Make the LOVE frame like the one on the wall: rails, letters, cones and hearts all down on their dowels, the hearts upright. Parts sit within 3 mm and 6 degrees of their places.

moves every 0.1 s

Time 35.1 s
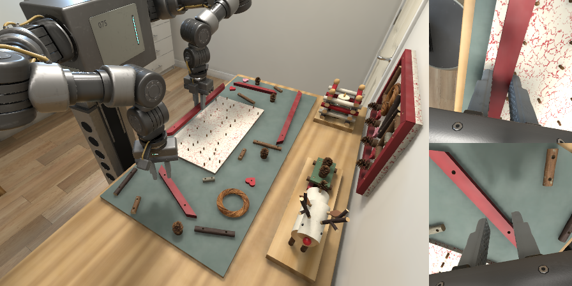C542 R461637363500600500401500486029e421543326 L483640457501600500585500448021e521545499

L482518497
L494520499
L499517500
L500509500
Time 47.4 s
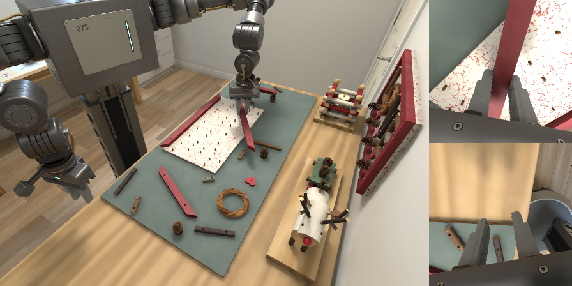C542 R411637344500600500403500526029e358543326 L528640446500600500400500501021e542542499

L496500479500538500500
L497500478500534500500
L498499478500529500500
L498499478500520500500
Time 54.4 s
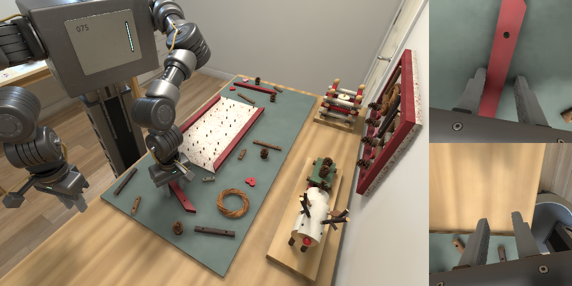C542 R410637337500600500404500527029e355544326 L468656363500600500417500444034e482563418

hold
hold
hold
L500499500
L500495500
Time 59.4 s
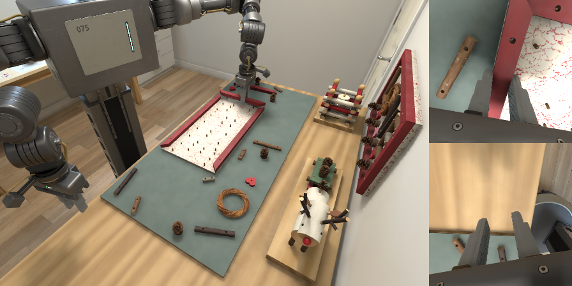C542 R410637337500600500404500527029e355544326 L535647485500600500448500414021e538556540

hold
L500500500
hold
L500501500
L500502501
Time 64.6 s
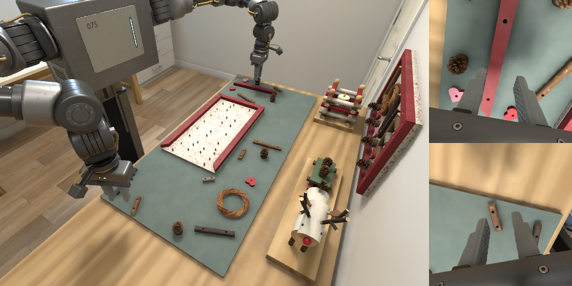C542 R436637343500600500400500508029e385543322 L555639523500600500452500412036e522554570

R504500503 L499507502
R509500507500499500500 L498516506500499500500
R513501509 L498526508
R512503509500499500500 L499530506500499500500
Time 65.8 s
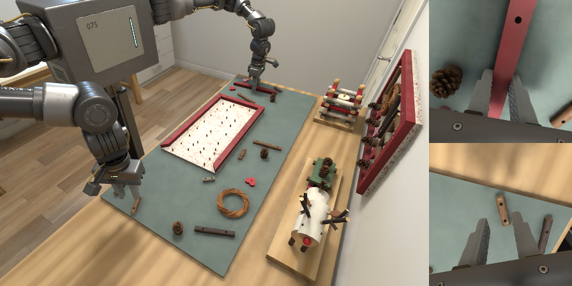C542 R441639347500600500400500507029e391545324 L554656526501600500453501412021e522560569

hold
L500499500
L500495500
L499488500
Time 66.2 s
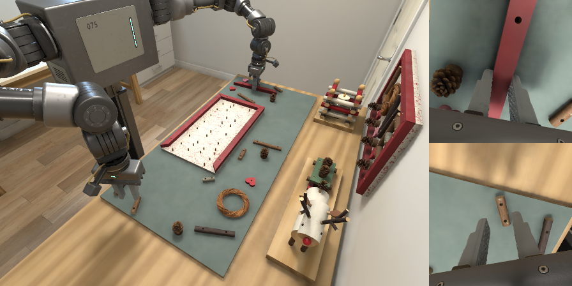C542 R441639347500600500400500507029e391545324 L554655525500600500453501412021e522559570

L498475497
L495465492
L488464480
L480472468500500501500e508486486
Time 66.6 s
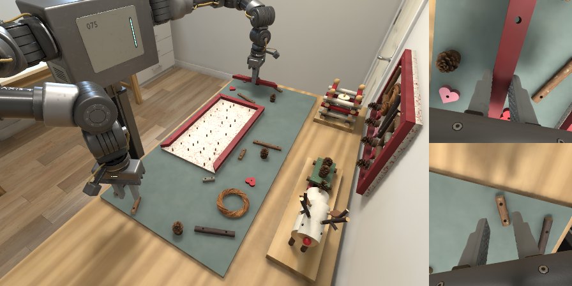C542 R441639347500600500400500507029e391545323 L551642520501600500453500412021e522556571

L472484454500501501500e515482472
L467494445e519484463
L464499442e520488456
L463500440500501500500e521489447
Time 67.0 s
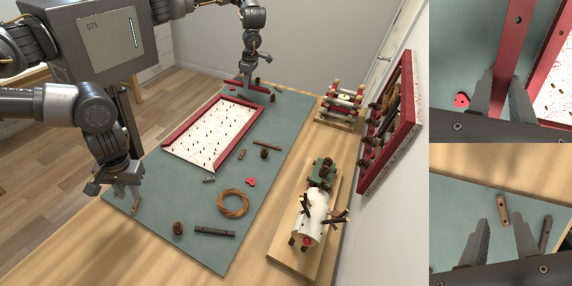C542 R441639347500600500400500507029e391545324 L538639498501600500452501412021e529550557

L464500440
L463500439
L463501440499501501500
L463500440
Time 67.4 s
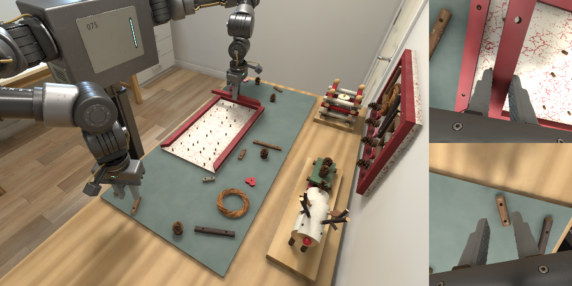C542 R441639347500600500400500507029e391545324 L523640474500600500451500413021e536547531

L463499441500501501500e503496429
L463499440e497494426
L464500441500501500500
L463500441e485494429
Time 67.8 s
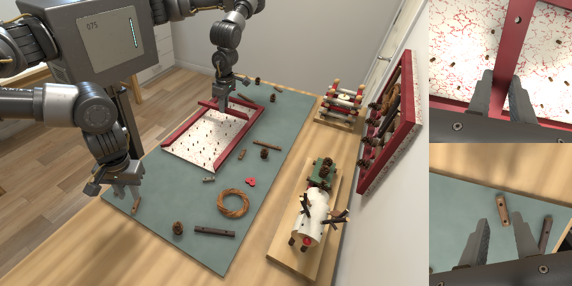C542 R441639347500600500400500507029e391545324 L508640450500600501450501413021e535546501

L464499441499501500500e479488432
L464499440e474492433
L464499440499501500500e471498438
L463500440
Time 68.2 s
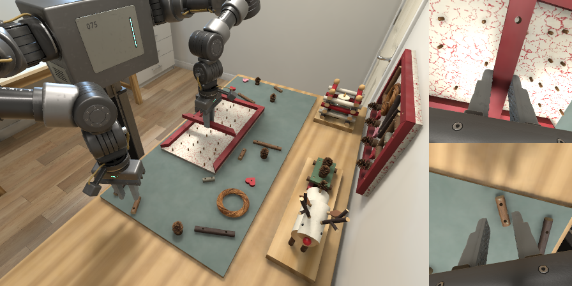C542 R441639347500600500400500507029e391545323 L493639425500600500449500414021e525543474

L464500441500501500500
L465500443500501500500
L469500450
L474501459
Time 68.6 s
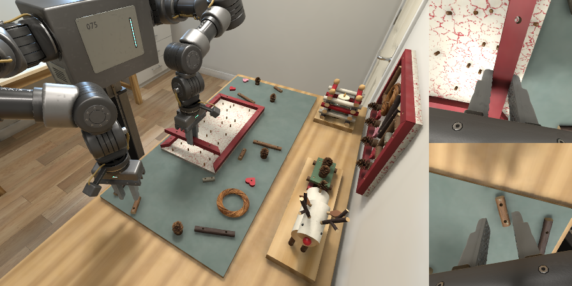C542 R441639347500600500400500507029e391545324 L480640403500600501448501414021e510546453

L485508474
L493517486
L498520496
L500517500
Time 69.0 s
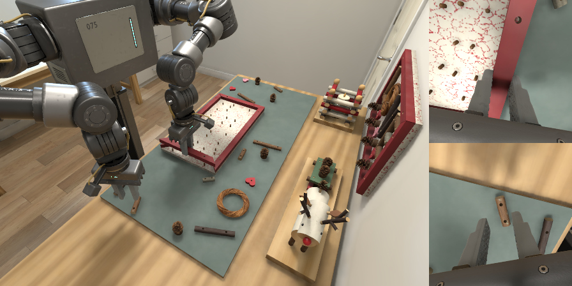C542 R441639347500600500400500507029e391545324 L477645398500600501448500414021e504550446

L500509500
hold
hold
L500500501
hold
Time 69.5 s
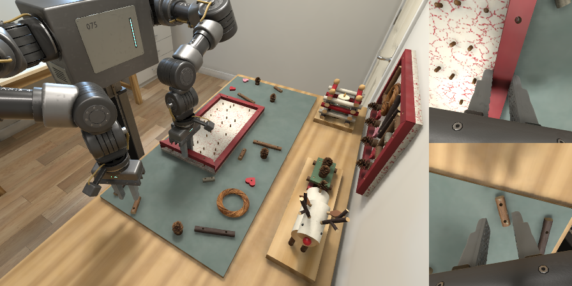C542 R441639347500600500400500507029e391545323 L477647397500600500448500414021e504552446

L500500501500501500500
L499501501
L499503501
L499505501
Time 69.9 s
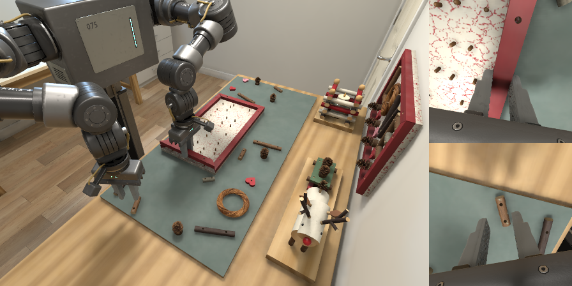C542 R441639347500600500400500507029e391545323 L477648398500600500448500415021e504553446

L500505501
L500506501
L501506501
L500507500
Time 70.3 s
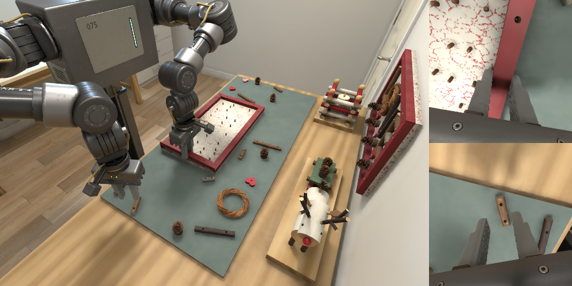C542 R441639347500600500400500507029e391545323 L477650398499600501448500415021e504554446

L500507500499501499500
L500508500
L500509500
L500500500500500500500
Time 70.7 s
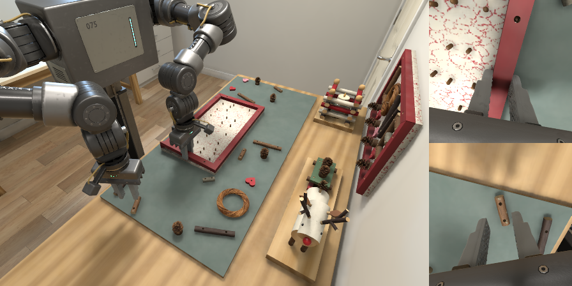C542 R441639347500600500400500507029e391545323 L477651398500600500448500415021e504555445

hold
hold
hold
hold
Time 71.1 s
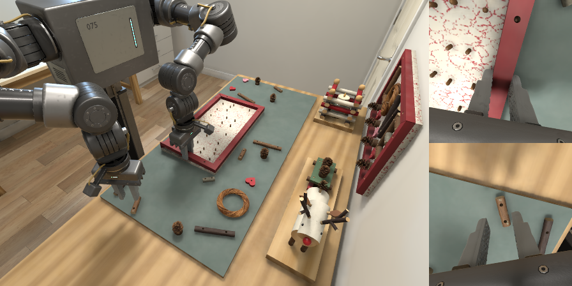C542 R441639347500600500400500507029e391545324 L477651398500600500448500415021e504555446

hold
hold
L500499500
L500498501500501500500
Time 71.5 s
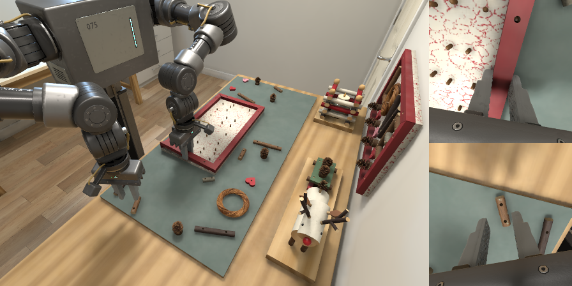C542 R441639347500600500400500507029e391545323 L477651398500600500448500415021e504555446

hold
L500499500500502500500
L499502500
L499503500
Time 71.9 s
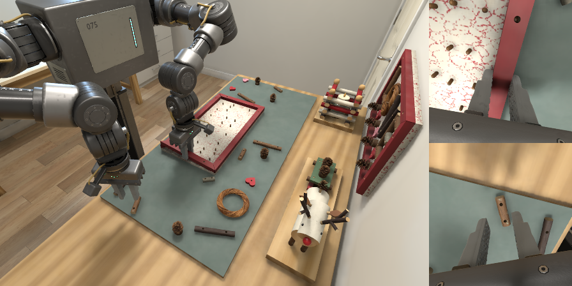C542 R441639347500600500400500507029e391545323 L477651398500600500446500416021e504555446

L499504500
L499506500
L499508500
L500500499
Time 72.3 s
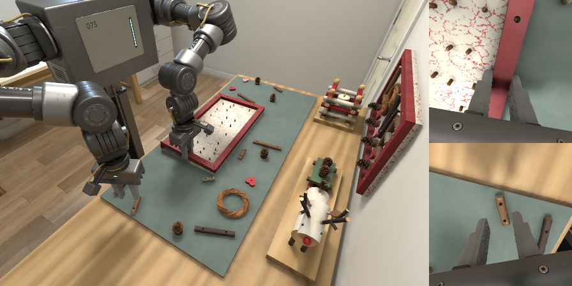C542 R441639347500600500400500507029e391545323 L477651398500600500446500416021e504555445

L500500500
hold
hold
hold
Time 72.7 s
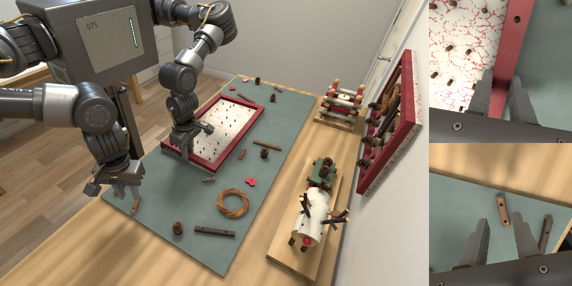C542 R441639347500600500400500507029e391545324 L477651398500600500446500416021e504555446

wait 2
L499500500
L499499500499499500500
hold
L499499500500498500500
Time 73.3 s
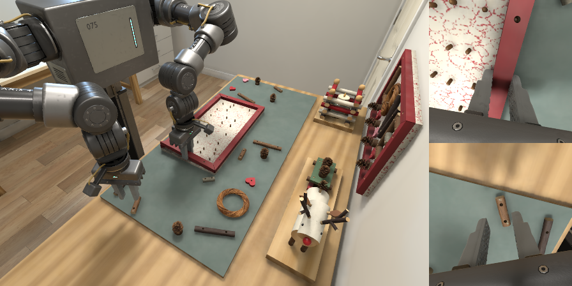C542 R441639347500600500400500507029e391545323 L477651398500600499447499415021e504555446

hold
L500500500
hold
hold
hold
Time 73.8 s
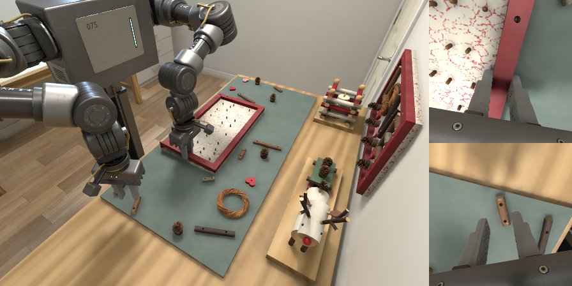C542 R441639347500600500400500507029e391545323 L477651398500600500448500415021e504555446

L500499500
hold
L500500500499499499500
L500501500499499498500
L500503500499500497500
L500503500498500497500
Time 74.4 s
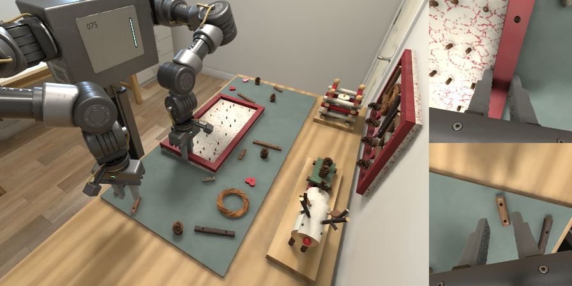C542 R441639347500600500400500507029e391545324 L477651398502600499448500415021e503555445

L500504500498500497500
L500503500498500497500
L499503500
L499503500499500499500
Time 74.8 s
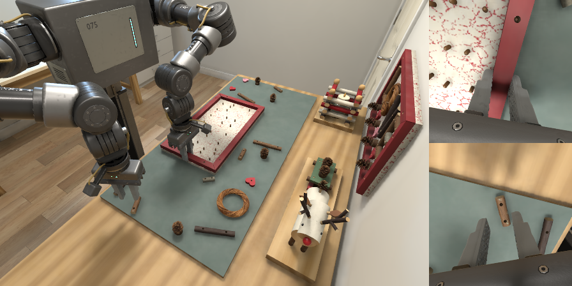C542 R441639347500600500400500507029e391545324 L477652398506600497448500415021e503556445

L500502500499500499500
hold
hold
R499507500 L500501500500500500510
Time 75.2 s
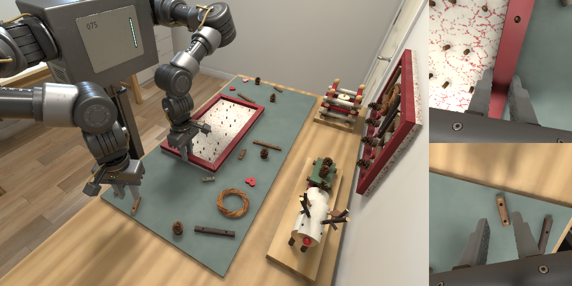C542 R441639347500600500400500507029e391545324 L476653398506600496448500415021e503556445

R499515500 L500501500500500500507
R499525500
R499531501 L500499500
R499530501 L501494500
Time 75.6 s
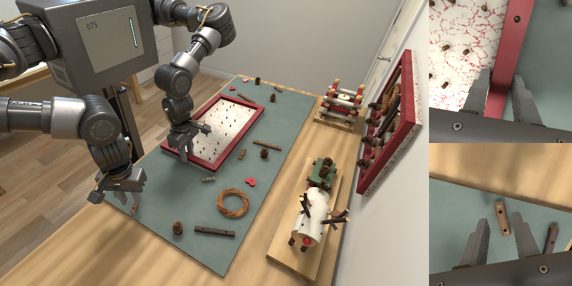C542 R441648347500600500400500507029e392551323 L476653398506600496448500415028e503556445

R500524500 L501487501
R500515500 L503476502
R500508501500500499471 L507468503
L520471506500499500500
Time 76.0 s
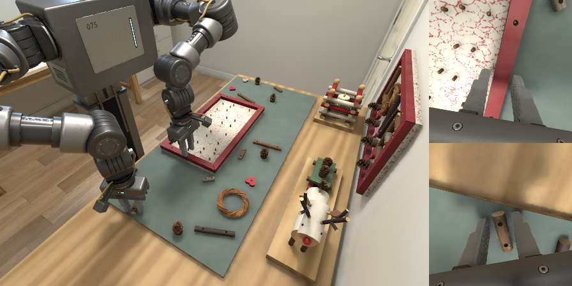C542 R441655347500600500400500507025e393556323 L478645398506600496448500415028e504550447

R500501500500500500500 L534481510500498501500
L549492514501497502500
L559498516501497502500
L562500518501497502500
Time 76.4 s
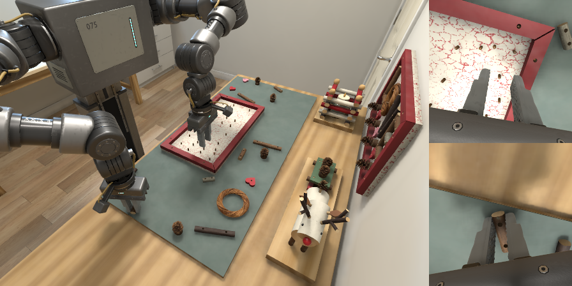C542 R440656347500600500400500507015e393557323 L496640403505600497451500413028e514546457

R500499501 L563500518501497501500e522496529
R500495501 L563500518501496501500
R500488501 L562500517501496501500
R501475503500501500500 L562500518501496501500
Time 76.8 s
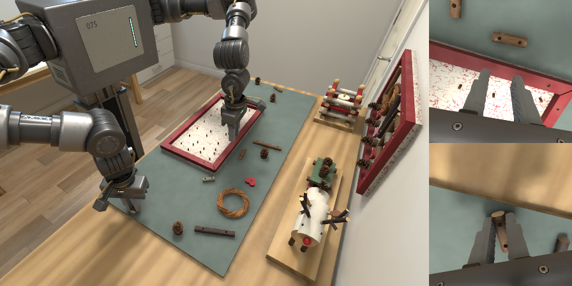C542 R441654347500600500400500507015e393555323 L521640410503600498455500411028e522546468

R505465508500502500500e502475503 L562500518501497501500
R513465522500505500500e517475509 L554500516500497501500
R521472537500508501500e532479514 L544499513500498501500
R530484552500511501500 L528499508
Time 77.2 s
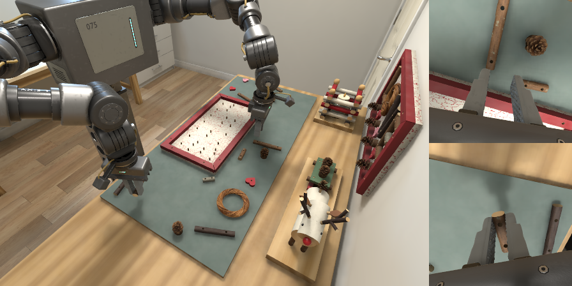C542 R445641355500600500401500513015e399546326 L543639417501600499459499409028e525547472

R536494561500514500500 L515500504500499500500
R538500567501515500500 L505501501
R539500568501515500500e562492544
R538500567500515500500e559489550
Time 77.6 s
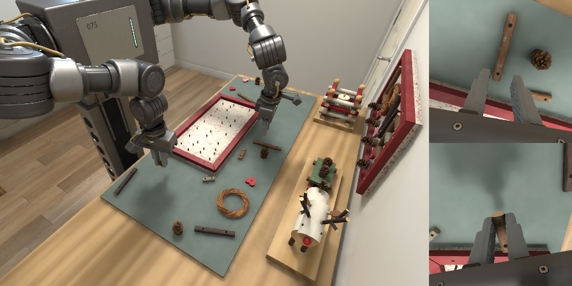C542 R458639377500600500405500530015e423545340 L547640418500600499460499409028e525548472

R538499566500515499500e553495552 L500499501
R532500558500513499500
R527502547500511499500
R517510530501507500500 L499500499
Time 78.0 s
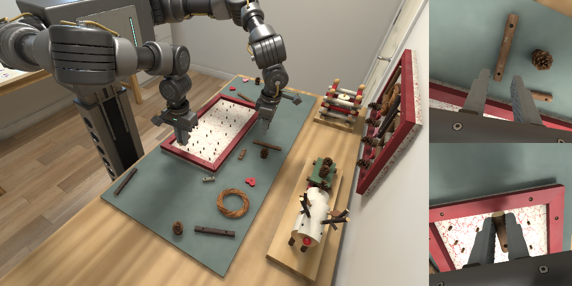C542 R474640405500600499413500550015e442545360 L547640418500600499460499409028e525548472

R508518514501503500500
R503521504
R501518501
R500510500
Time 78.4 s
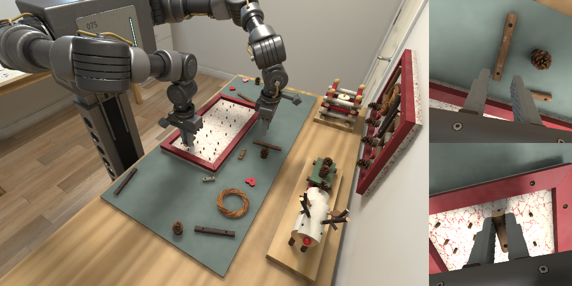C542 R476647408500600500415500552015e445552363 L547640418501600499460500409028e525548472

hold
hold
hold
hold
hold
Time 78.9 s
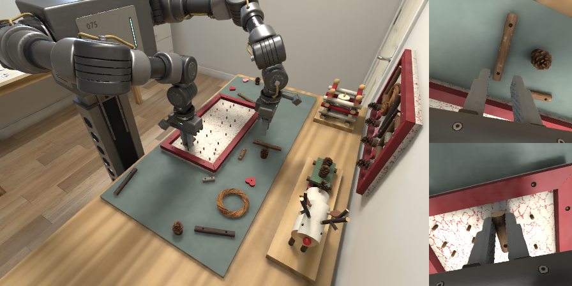C542 R476648408500600500414500552015e445552363 L547640418500600499460499409028e525548472

R501501499
R501503499499501500500
R501504499
R500505500
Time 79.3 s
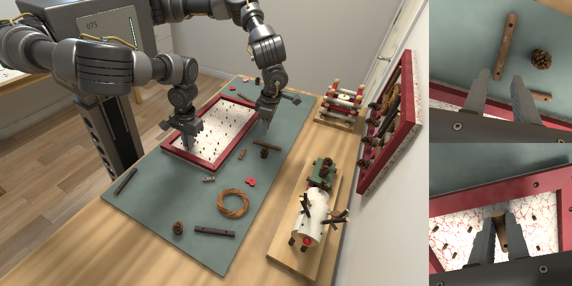C542 R476649408500600499415500553015e446553364 L547640418500600499460499409028e525548472

R500506500
R499506500
R499505500
R500505500
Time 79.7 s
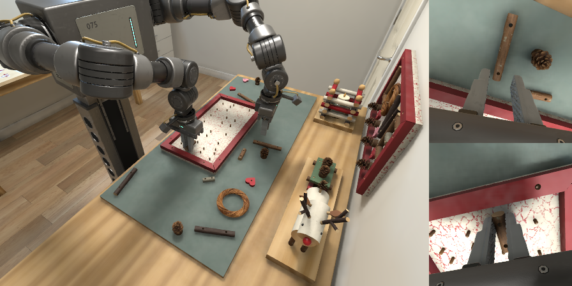C542 R476651408500600499415500553015e446555364 L547640418500600499460499409028e525548472

R500506500
R500505500
hold
hold
R500500500501500500510 L500507500
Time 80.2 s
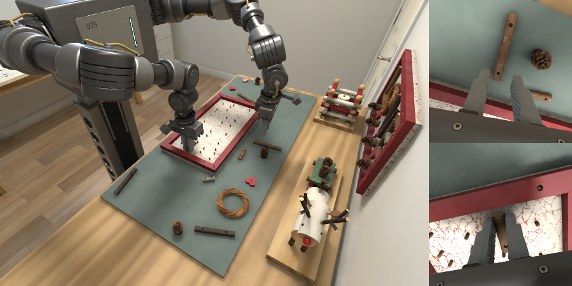C542 R476653408500600499415500553015e446556364 L547640418501600499460499409028e525548472

R500500500501500500506 L500516499501500500500
L499526499
R500499499 L499530499
R500494500 L500528500
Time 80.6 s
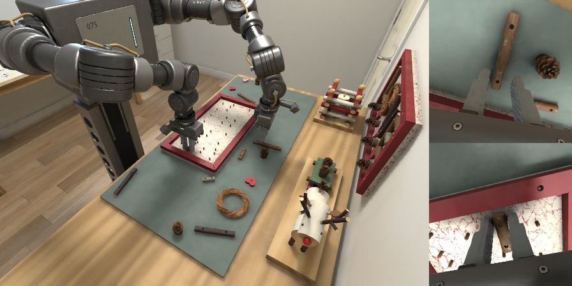C542 R476653408500600500415500553021e446556363 L547647418500600500460500408028e524554470

R499487500e499487500 L500523500
R497476499 L500515500500500500500
R493468495499499500508 L499508500500500500472
R482471487500498500500 L499503500
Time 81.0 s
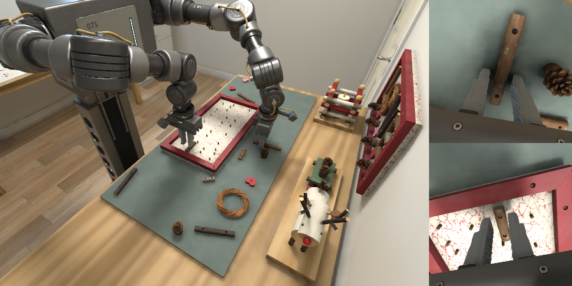C542 R476646408500600500415500552021e444549362 L547655418500600500460500409028e524559469

R471482479500496500500
R459492470500495500500
R451497464500494500500e463492460
R447500462500494500500
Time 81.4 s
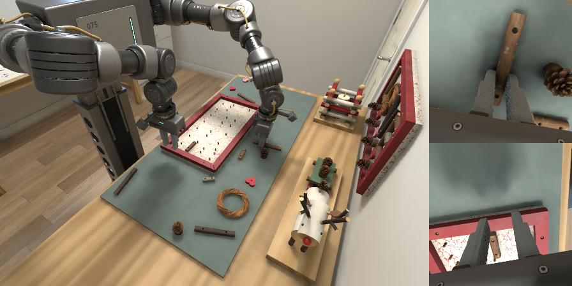C542 R460639396501600500411501547029e433544349 L547656418500600500460500409014e524559469

R446500462500494501500 L500499500
R447499462500493501500 L500495500
R449500463500494501500 L499488500
R454500467500494500500 L497475500
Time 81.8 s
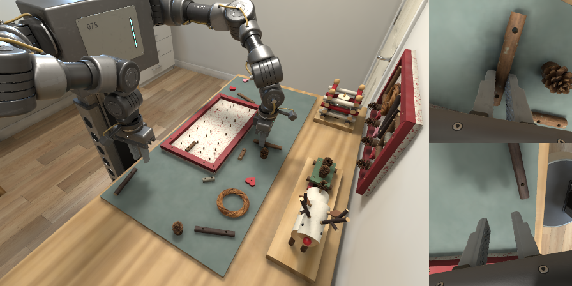C542 R439639381500600500408500538029e412544333 L547654418500600500460500408014e524558469

R462500474500496500500e457499479 L491465500500501500500
R475500483500497500500 L480464500500502500500
R487500492 L466472500500502501500e501473508
R496500497 L452485499500503501500e500484504
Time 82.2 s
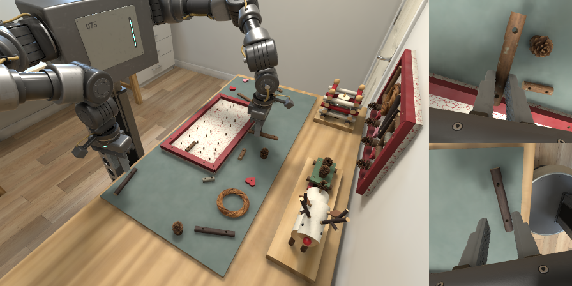C542 R428639373501600500406501534029e399544326 L539641417501600500458500409014e525547473

L442494498500504501500e498491499
L437500497500504500500
L436500497500504500500
L435500498501504501500
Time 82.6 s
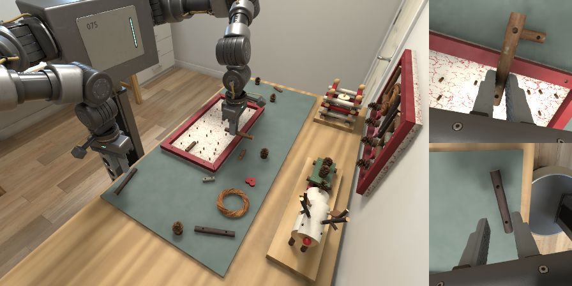C542 R427639372501600500406501534029e398544326 L515639416501600500453500412014e524545471

L437500498501504501500
L445501498500504501500
L456503498500503500500
L472510499
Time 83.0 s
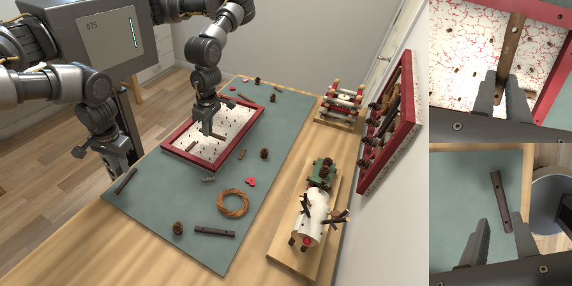C542 R427639372501600500406501534029e398544326 L492640415501600500449500414014e519546464

L485518500500501500500
L495521500
L499517500
L500510500
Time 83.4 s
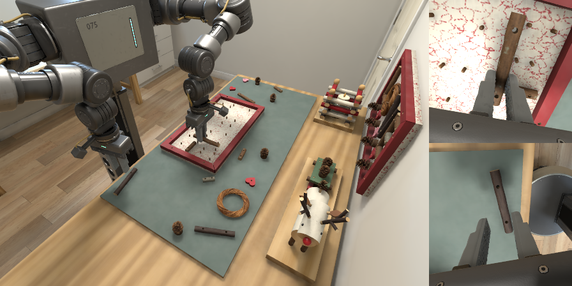C542 R428639373501600500406501534029e398544326 L489647415500600500448501415014e518551461

hold
L500500500
hold
hold
L500501500
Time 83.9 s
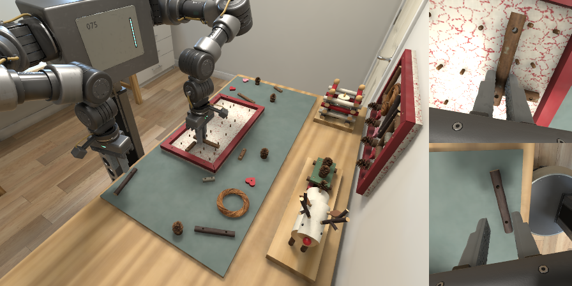C542 R427639373501600500406501534029e398544326 L488648415501600500448500415014e518552461

L500503500500500501500
L500504500
L500505501e499500499
L500505501
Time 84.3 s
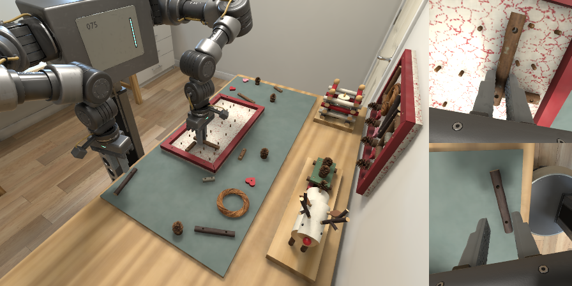C542 R427639373501600500406501534029e398544326 L488650415500600500448500415014e518553461

L500505500
L500504500
L500505500
L500505500
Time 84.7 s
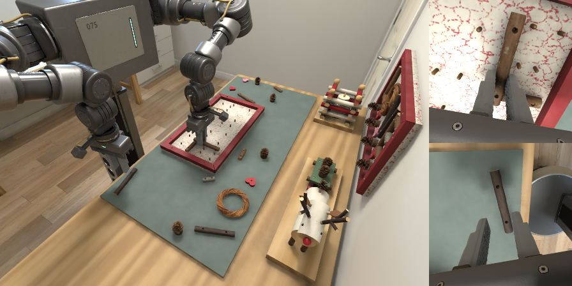C542 R427639373501600500406501534029e398544326 L489651415500600500448500415014e518554460

L500505500
L500503500
hold
hold
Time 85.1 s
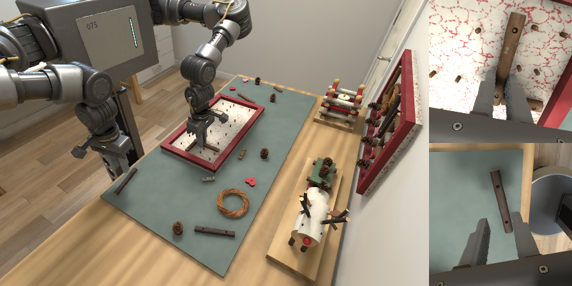C542 R427639373501600500406501534029e398544326 L489653415500600500448500415014e518555460

R499507501500500501500 L500501500500500500510
R499516502 L500500500500500500506
R499525502
R499530501 L500498500
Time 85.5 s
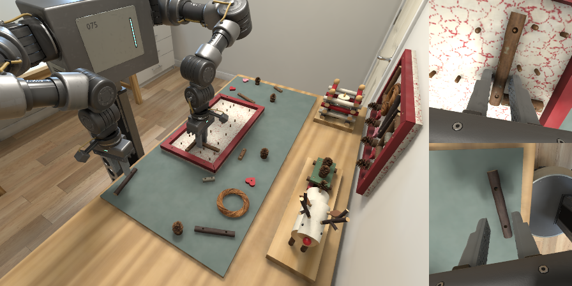C542 R427643373500600500406500534029e400549326 L488653415500600500448500415023e518555460

R498529500 L500494500
R499524500 L500487501
R500515501 L502476503
R500508501499500500471 L506468508500501500509
